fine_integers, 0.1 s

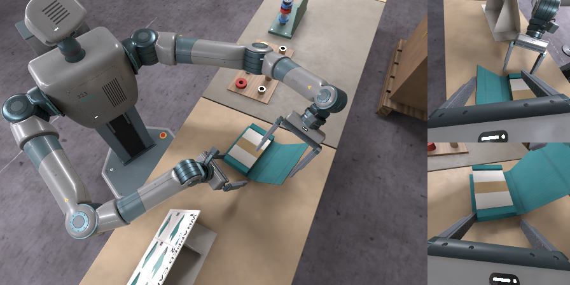R 606 234 901, 8 65 -76, 100 -9 3, 128. L 709 329 1031, -2 -67 -75, -94 -24 23, 128. Base. Camera 887 -32 1855, -39 26 -88, 62 78 -4
60611,23353,90138,-18942,-17596,-7359,12772,70881,32887,103119,20227,-14453,5326,12800,0,0,0

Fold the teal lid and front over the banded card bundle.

60769,23424,89107,-19099,-17876,-7651,12780,66065,31724,106781,20037,-14147,4907,12784,3,-9,-2
